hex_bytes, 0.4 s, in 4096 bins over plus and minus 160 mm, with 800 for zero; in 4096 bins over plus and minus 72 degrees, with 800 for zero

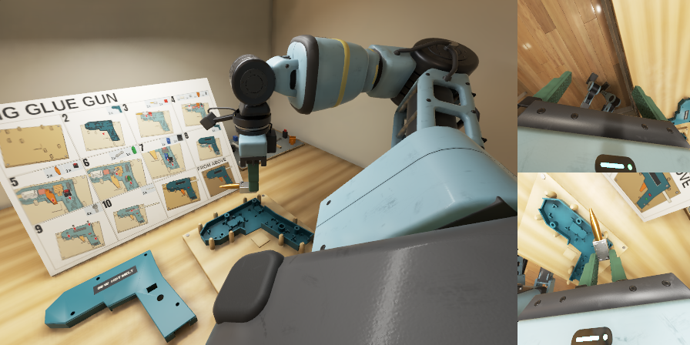R -11 276 381, 1 100 1, -5 -1 100, 21. L -356 201 -229, 0 100 0, -8 0 100, 110. Base. Head -70 34. Camera 368, 0 55 83, 100 0 0

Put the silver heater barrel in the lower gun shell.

9DD67182D7FE80B5C2E9A800800800800800800000800800800800800
